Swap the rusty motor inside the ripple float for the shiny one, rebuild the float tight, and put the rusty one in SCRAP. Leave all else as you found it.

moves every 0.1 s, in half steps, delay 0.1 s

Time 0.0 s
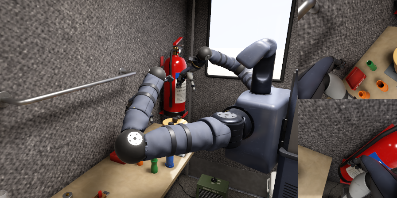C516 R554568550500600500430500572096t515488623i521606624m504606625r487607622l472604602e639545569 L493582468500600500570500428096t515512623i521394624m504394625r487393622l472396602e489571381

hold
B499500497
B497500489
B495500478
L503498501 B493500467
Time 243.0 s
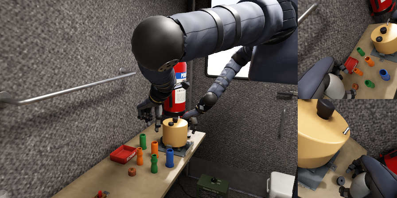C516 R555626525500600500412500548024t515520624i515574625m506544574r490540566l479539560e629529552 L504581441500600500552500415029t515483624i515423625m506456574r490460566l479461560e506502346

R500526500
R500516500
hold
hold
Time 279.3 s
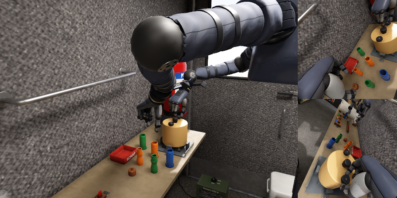C516 R539597510500600500426500432014t515526625i515567626m507543574r490540566l478539560e630535548 L504581441500600500552500415029t515483624i515423625m506456574r490460566l479461560e506502346

R500498500500520500500t500507498i501493498m500500498r500500499l501501499e514512493
R500500500500556500500t501512497i502488497m500500497r500500497l501500497e538536475
R500500500500582500500t501513497i502487497m500500497l501501497
R502500499500592500500t502513496m500500497r500500497
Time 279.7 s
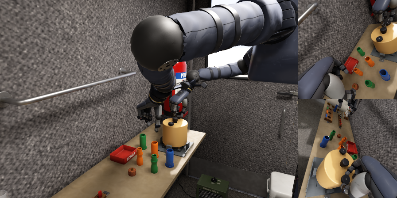C516 R539597510501600500411500454011t514528624i516565625m507544572r490540564l479539558e634539546 L504581441500600500552500415029t515483624i515423625m506456574r490460566l479461560e506502346

R500498500501596502500t503514496i501486495m500500497r500500497l501500497
R500498500501602502500i502486495m500500497l500500498
R498500501502608499500t504513497m500500497r500500497l500500498
R500498500502612499500m500500497r500500497l500500498
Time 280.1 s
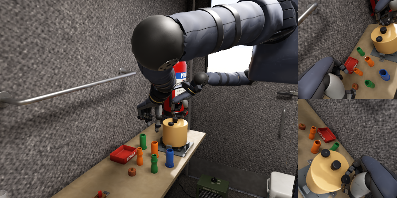C516 R539598510500600499403500525010t514529624i515565625m507544569r490540561l479539555e639551534 L504581441500600500552500415029t515483624i515423625m506456574r490460566l479461560e506502346

R500498500502614499500
R500498500502614499500i501487496m500500497r500501497l500501498
R499498498502612499500
R499498498502612499500e414516406
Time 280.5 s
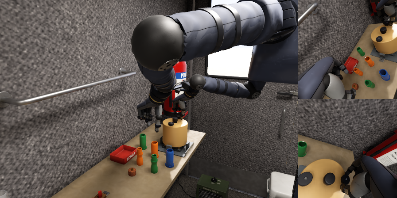C516 R539597510499600499454500589011t515528624i516564625m507544565r490541558l479540552e630564512 L504581441500600500552500415029t515483624i515423625m506456574r490460566l479461560e506502346

R499498498501612497500t503513497i502488497m500501499r500501499l500501499
R499498498501580497500t501506499i501495499
Rt500499500i500501500m500500501r500500501l500500501
R500500500502474499500t500498500i500501500r500499501l500499501
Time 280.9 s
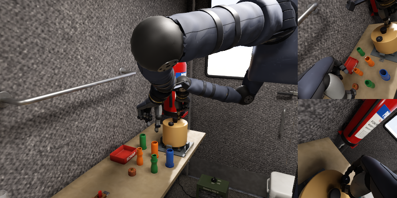C516 R539597510500600500518500598012t515528624i515566625m507545564r490542556l478541551e614566494 L504581441500600500552500415029t515483624i515423625m506456574r490460566l479461560e506502346

R500500500500422500500t500496500i500502500e559504562
R503500501500396500500t500497500
R502500499500388500500
R501500497500386500500t500498500i500501500m500499503r500500502l500500502e576472604
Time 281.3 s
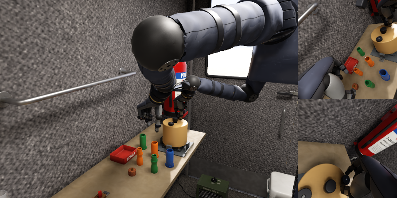C516 R539597510500600501462499593016t515525624i515568625m507544565r490541558l478540552e624566504 L504581441500600500552500415029t515483624i515423625m506456574r490460566l479461560e506502346

R499500498500386500500i500501500m500500506r500499504l500500503
R500498500498388501500i499502500m499500506l501499503
R500498500498388501500i500501500m499500505l501498503
R502498499498392501500i500501500r500500502l501499503
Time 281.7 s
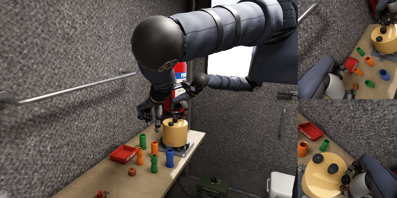C516 R539597510500600501406500534018t515523624i515570625m506543571r491540561l478540555e637558526 L504581441500600500552500415029t515483624i515423625m506456574r490460566l479461560e506502346

R501500502498398501500m500500502r500500502
R499500503498402501500m500500502r500500502l500500502
R499498503498408501500r500500502
R499498503498414501500l500500502e454446538
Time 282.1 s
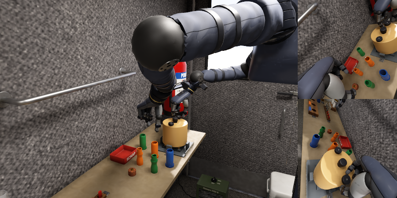C516 R539598510500600501408500460018t515523624i515570625m506543574r491540564l479539558e637543543 L504581441500600500552500415029t515483624i515423625m506456574r490460566l479461560e506502346

R499498503498444501500r500500502
R499498503498478501500
hold
R499498498
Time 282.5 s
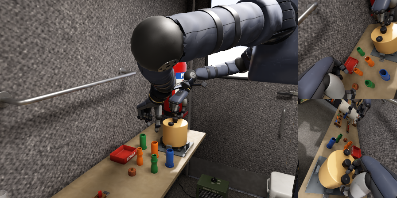C516 R539598510500600500426500432018t515523624i515570625m506543574r491540566l479539560e631536548 L504581441500600500552500415029t515483624i515423625m506456574r490460566l479461560e506502346

Rt501503500i500497500
R498500501t501505500i500496500
Rt500504500i499496500
Rt500504500i500495500
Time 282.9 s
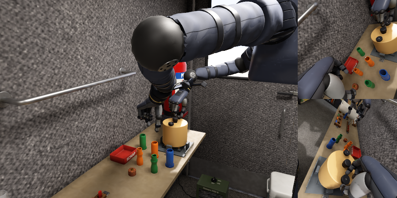C516 R539597510500600500426500432014t515526624i515568625m506543574r491540566l479539560e631536548 L504581441500600500552500415029t515483624i515423625m506456574r490460566l479461560e506502346

R500498500500504500500t500502500i500498500
R499498498500532500500t500507498i501494498m500501498r499501498l500501498e524526483
R500500500500568500500t501512496i502489496m500500497r500500497l501500497e541548468
R502500499500588500500t502515496i502487496m500500497r500500497l501500497
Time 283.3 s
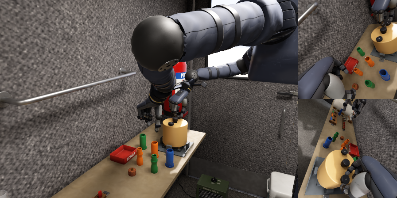C516 R539597510500600500416500445012t514527624i516565625m506544573r490540565l479539559e633538546 L504581441500600500552500415029t515483624i515423625m506456574r490460566l479461560e506502346

R501498497500594500500t503515496i502487496m500500497r500500497l501500497
R499498498500598500500m500500497r500500497
R497498499503606501500m500500497r500500497l500500498
R497498499503612501500m500500497r500500497l500500498
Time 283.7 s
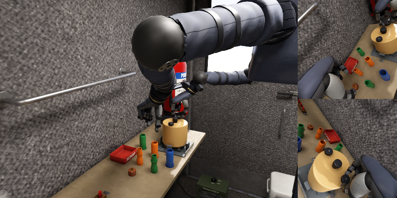C516 R539597510500600499401500512010t514529624i516565625m506543569r490540561l479539555e639550536 L504581441500600500552500415029t515483624i515423625m506456574r490460566l479461560e506502346

R497498499500614500500
R498498501500614500500t504514496m500500497r500501498l500501498
R498498501502614499500
R497498499502612499500m500500497r499501498l500501498e418520398
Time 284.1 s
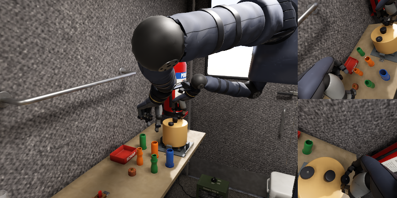C516 R539597510500600499443501582011t515528624i516564625m506544566r491540558l479540553e632564514 L504581441500600500552500415029t515483624i515423625m506456574r490460566l479461560e506502346

R499498498502612499500
R499498498501602497500t502510498i500491498m500501499r500501499e415492431
R499498498501562497500t500503499i500497499m500500501r501500501l500500501
R499498498502512499500t500499500i501501500
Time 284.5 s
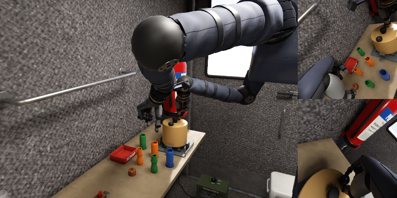C516 R539597510500600500514500599011t515529624i515565625m506544563r490541557l478541552e616566495 L504581441500600500552500415029t515483624i515423625m506456574r490460566l479461560e506502346

R500500500500454500500t500497500i501502500
R501500502500410500500e567502573
R503500501500392500500t500498500
R502500499500388500500e579480601
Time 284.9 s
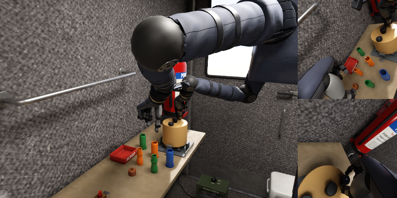C516 R539597510500600500474500596015t515526624i516568625m506544565r491541558l478541553e621566501 L504581441500600500552500415029t515483624i515423625m506456574r490460566l479461560e506502346

R500500500500388500500t500499500m500500501r500500501l500499501
R500500500500388500500t500498500i499501500m500500505r499500503l500500502
R501498497498388501500m500500506r499500503l500500502
R500498500498388501500i499502500m500500506r499500504l500500502e527426603
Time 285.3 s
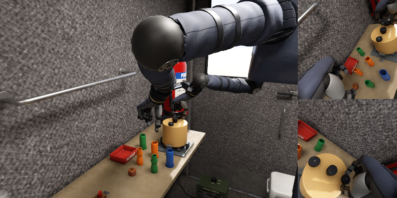C516 R539598510501600501411500545016t515525624i516568625m506543568r490541560l478540554e636560522 L504581441500600500552500415029t515483624i515423625m506456574r490460566l479461560e506502346

R501498502498394501500m500499503
R499500504498400501500m500500502r500500503l500500502
R499500503497406499500m500500502
R499498503497410499500r500500502l500500502
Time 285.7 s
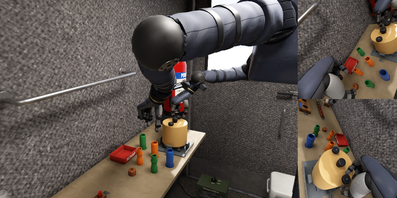C516 R539598510500600501405501470017t515524624i515570625m506543572r490541564l478540556e638545541 L504581441500600500552500415029t515483624i515423625m506456574r490460566l479461560e506502346

R499498503496424501500t500504500i500496500m500501502r500500502l501499503
R498498501496458501500e474478511
Ri500496500
R498498501t500503500i500496500
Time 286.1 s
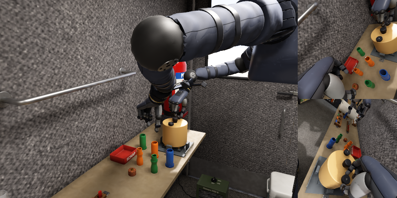C516 R539597510500600500426500432014t515526624i515567625m506544574r490541566l479539559e631536547 L504581441500600500552500415029t515483624i515423625m506456574r490460566l479461560e506502346

R500498500500514500500e509510497
R500500500500548500500t501508498i501492498m500500497r500500497l500500498
R500500500500576500500t501510497i501491497l501500497e539532479
R500500500500588500500i502490497m500500497r500500497
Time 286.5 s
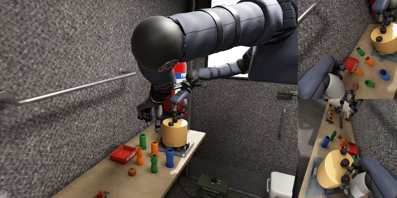C516 R539598510500600500413500451011t514528624i515565625m507544573r490541564l479539558e633538547 L504581441500600500552500415029t515483624i515423625m506456574r490460566l479461560e506502346

R500498500500592500500t502511498i502489497m500500497r500500497l501501497
R500498500502598499500t503512497i502487496m500500497
R500498500502604499500m500500497r500500497l500500498
R500498500503608501500t503514496i501485495m500500497r500500497l500500498
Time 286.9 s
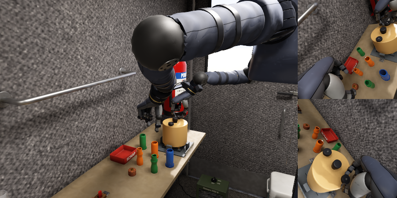C516 R539598510500600500402501519011t514529624i516565625m507544569r490541561l479540555e639549537 L504581441500600500552500415029t515483624i515423625m506456574r490460566l479461560e506502346

R500498500503610501500i501486496m500500497l500500498
R500498500502610499500m500500497r500501497l500501498e439552399
R500498500499610498500
R499498498501586497500t501507498i501493498r500500499
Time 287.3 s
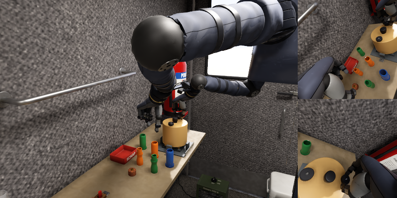C516 R539597510499600500446500584011t515529624i515564625m507544565r490541558l479540552e631563516 L504581441500600500552500415029t515483624i515423625m506456574r490460566l479461560e506502346

R499498498502542499500t500501500i500500499m500500502r500499501l500499501
Rt500498500i500501500m500500502
Rt501497500i500502500r500500501
Ri500502500
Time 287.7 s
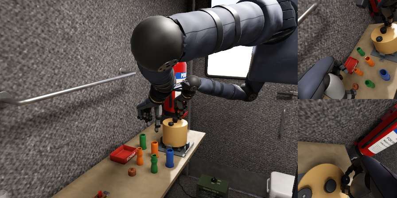C516 R539597510499600500472500596013t514527624i515566625m507544566r490540558l478540553e624566506 L504581441500600500552500415029t515483624i515423625m506456574r490460566l479461560e506502346

R500502500499500498500
Rt500499500m500500502r500500502l501500502
Rt500499500i500502500m500500505
R500500500500476500500t500498500m500500506r500501504l500500502
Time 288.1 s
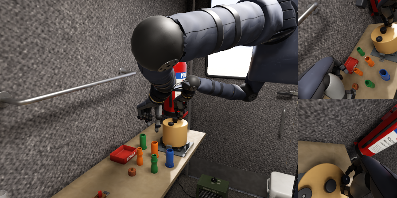C516 R539597510500600500472500596016t515525624i515568625m507544568r490540560l479540554e623566506 L504581441500600500552500415029t515483624i515423625m506456574r490460566l479461560e506502346

R500500500500436500500m500500502r500500504l500500502e544484563
R502500499500406500500i500501501m499500502
R503498501500396500500m499500502l500500502
R503498501498394501500r500500502e553446598
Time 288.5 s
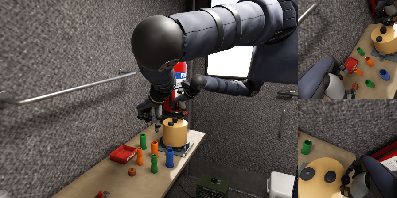C516 R539598510501600501429500570019t515523624i515571625m506544572r491540564l479540556e631563516 L504581441500600500552500415029t515483624i515423625m506456574r490460566l479461560e506502346

R502500499498392501500m500500502l500500502
R499500498498394501500
R499500498498398501500
R501498502498418501500t501503501i500493500l501500501
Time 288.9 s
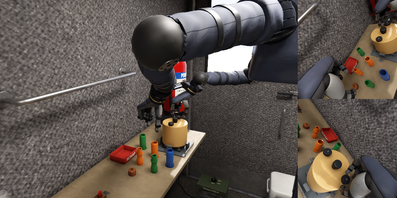C516 R539598510501600501400501500019t515523624i515571626m506543574r491540565l478539558e639550536 L504581441500600500552500415029t515483624i515423625m506456574r490460566l479461560e506502346

R499498503498458501500t500503501
R498500501498488501500t500504500
hold
Rt501507499i501492498m500500499
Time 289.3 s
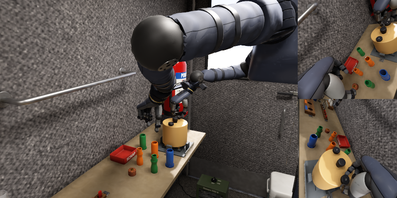C516 R539597510500600500404500472013t515526625i515565626m506543574r491540566l479539559e637542543 L504581441500600500552500415029t515483624i515423625m506456574r490460566l479461560e506502346

Rt501513496i502485495m500500497r499500497l500500498
R500500500500518500500t502518495i503480493
R501500497500556500500m500500497r500500497l500500497
R501498497500588500500t502518495m500500497r500500497
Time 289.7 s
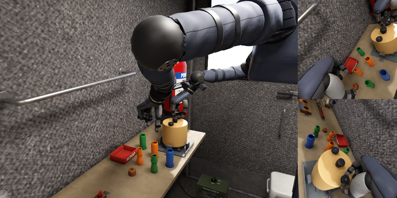C516 R539598510500600500402500482011t514528624i516563625m506544572r490540563l479540557e637543543 L504581441500600500552500415029t515483624i515423625m506456574r490460566l479461560e506502346

R502498499500604500500t503518495m500500497l501501498
R500498500501610502500m500500497r500500497l501501498e476568411
R500498500503612501500
R500498500502612499500t504517495i502483494m500500497r500501497l500500498
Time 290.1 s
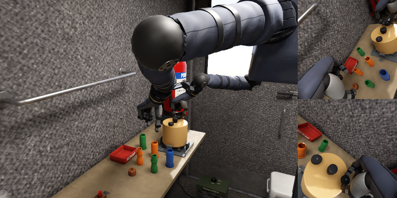C516 R539598510500600499417500555011t513528624i516563625m506544568r490540560l479540555e637557527 L504581441500600500552500415029t515483624i515423625m506456574r490460566l479461560e506502346

R500498500502610499500e428538401
R499498498502610499500t504516496i502484495m500500497r500501498l500500498
R499498498501612497500t505516496m500500497r500501498l500501498
R499498498501598497500t504511497i502490497m500500499r500501499l500500499e422498422
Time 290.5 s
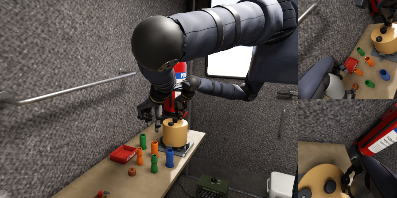C516 R539598510499600500483500599011t512528624i515563625m506544565r490541558l479541552e623565506 L504581441500600500552500415029t515483624i515423625m506456574r490460566l479461560e506502346

R499498498502556499500t502502499i500497499m500500501r500500501l500500501
Rt502499500i500501500m500500502
Rt501497500i499502499
R504500499t501496500i500503499
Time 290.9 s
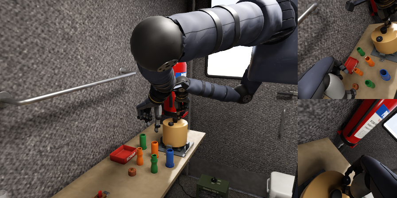C516 R539597510500600501518500598013t512527624i515565626m506544565r490541558l478541553e613565496 L504581441500600500552500415029t515483624i515423625m506456574r490460566l479461560e506502346

Rt500496500i500503500
Rt500498500
R500498500499496498500t501499500i500502500m500500502r500499502l500500501 L496506499500498500500
R500494500499482498500m500500505l501499504 L483522500497488503500
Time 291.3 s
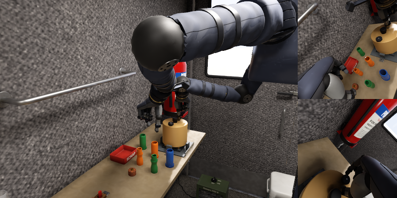C516 R539597510500600501518500598018t513523624i515569625m506544566r490541558l478541553e613565496 L504581441500600500552500415029t515483624i515423625m506456574r490460566l479461560e506502346

R500488500500470500500t502500500i500501500m500500506 L471538502496478506500
R501488502500464500500m500500505r500500502l500500503 L463552503494472507500
R501488502500462500500m500499503l500500502 L456560501492468507500
R500488500500464500500m500500502r500500502 L451562501490466508500
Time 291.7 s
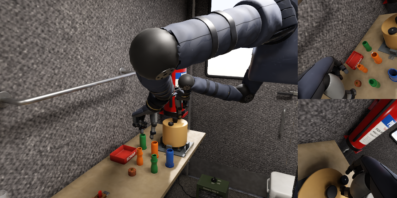C516 R539595510501600501495499600019t515523624i515570625m506543572r490540561l479540557e616565500 L497591441497600496566499425029t515483624i515423625m506456574r490460566l479461560e505507350

R500486500498466501500m500500502r500500502l500500502 L451562501491464510500
R500482500498470501500l500500501e518494532 L453560500493464509500e491538552
R503478503500476500500r500500502e514492531 L460560500493468509500
R506474511500480500500r500500502l500499501 L467564502494476507500
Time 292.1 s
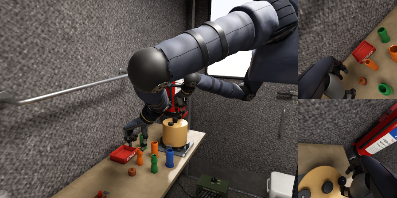C516 R539592510500600500472500596019t515523624i515570625m506543574r490540563l478540559e621565506 L486604440493599488583499445029t515483624i515423625m506456574r490460566l479461560e503515360

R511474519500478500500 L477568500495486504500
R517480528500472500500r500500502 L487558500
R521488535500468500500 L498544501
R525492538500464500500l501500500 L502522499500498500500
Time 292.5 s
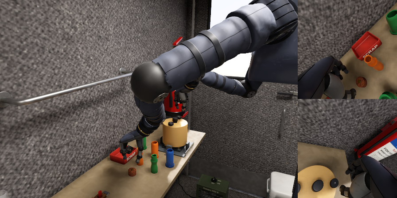C516 R542587515501600500454500589019t515523624i515570625m506543574r491540566l478539560e626563514 L482617440492598484588500452029t515483624i515423625m506456574r490460566l479461560e503523368

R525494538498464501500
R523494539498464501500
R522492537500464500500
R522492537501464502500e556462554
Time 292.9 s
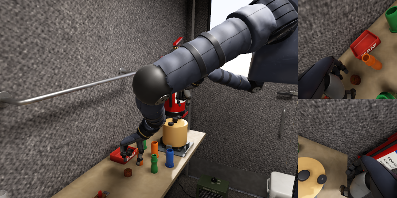C516 R547586523501600500432500573019t515523624i515570625m506543574r491540566l479539560e638559524 L482619440492598484588500453029t515483624i515423625m506456574r490460566l479461560e504525369

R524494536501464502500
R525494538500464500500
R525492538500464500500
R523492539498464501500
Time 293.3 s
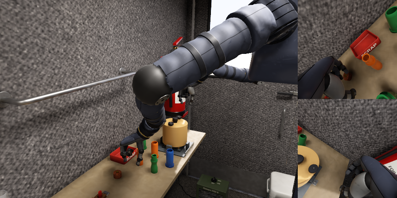C516 R552584531500600501414500552019t515523624i515570625m506543574r491540566l479539560e650550535 L482619440492598484588500453029t515483624i515423625m506456574r490460566l479461560e504525369

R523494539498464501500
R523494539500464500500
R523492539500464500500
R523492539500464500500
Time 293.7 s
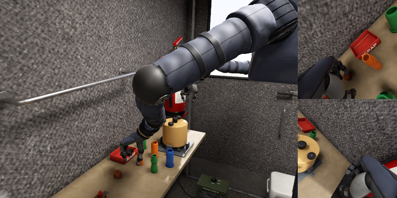C516 R557583539500600501404500527019t515523624i515570625m506543574r491540566l479539560e659539543 L482619440492598484588500453029t515483624i515423625m506456574r490460566l479461560e504525369

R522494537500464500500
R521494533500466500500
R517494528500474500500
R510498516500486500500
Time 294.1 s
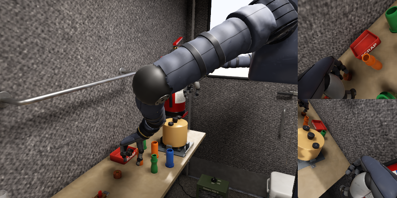C516 R561581547500600501400500501019t515523624i515570625m506543574r491540566l479539560e665529549 L482619440492598484588500453029t515483624i515423625m506456574r490460566l479461560e504525369

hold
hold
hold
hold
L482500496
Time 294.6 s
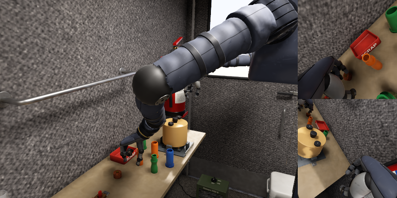C516 R562581548500600501400500497019t515523624i515570625m506543574r491540566l479539560e666527550 L482619440492598484588500453029t515483624i515423625m506456574r490460566l479461560e504525369

L465500492
L448498487501500502500
L443500485e493484498
L450500486
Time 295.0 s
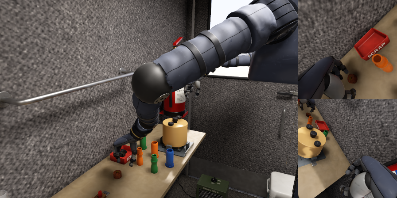C516 R562581548500600501400500498019t515523624i515570625m506543574r491540566l479539560e666527550 L474619438491598485588500453029t515483624i515423625m506456574r490460566l479461560e504524368

L462500490
L481500494
hold
L500498500
